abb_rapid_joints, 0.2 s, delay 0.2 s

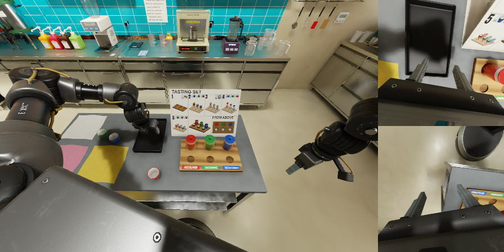R joints 103 43 -116 111 -71 3 117, 485 -310 193, 0 0 -100, -63 77 0, 76. L joints 89 57 -109 117 -65 -26 158, 488 381 133, 30 5 -95, 20 -98 1, 62. Torso joints 892. Base. Head 20 49. Camera 124 27 705, 62 23 -75, 34 -94 0
T_ROB_R: MoveAbsJ [103.3,43.0,-115.6,111.3,-71.0,3.1,117.4], vmax, fine, tool0;
T_ROB_R: g_MoveTo 76.4;
T_ROB_L: MoveAbsJ [88.9,57.3,-109.2,117.2,-64.9,-26.2,158.0], vmax, fine, tool0;
T_ROB_L: g_MoveTo 61.7;
Set_torso [891.7];
Set_base [0.0,0.0,0.0];
Set_head [20.0,48.8];

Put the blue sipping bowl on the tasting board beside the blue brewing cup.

T_ROB_R: MoveAbsJ [103.3,42.9,-115.6,111.4,-71.1,3.2,117.4], vmax, fine, tool0;
T_ROB_L: MoveAbsJ [89.4,68.0,-110.2,111.1,-62.9,-20.1,151.8], vmax, fine, tool0;
T_ROB_L: g_MoveTo 68.7;
Set_torso [890.6];
